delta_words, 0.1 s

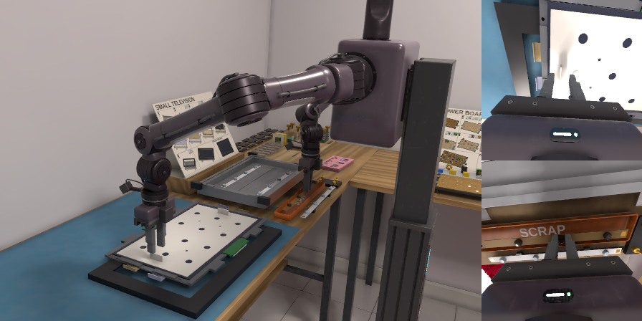R 271 590 1606, 0 100 0, 47 0 88, 14. L -200 562 1060, 0 100 1, 47 -1 88, 29. Base. Camera 604, 1 29 96, 100 -3 0

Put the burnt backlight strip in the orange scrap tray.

R left 1 down 19 away 4 tipaway 0 close 14 L right 0 tipaway 0 B500500500
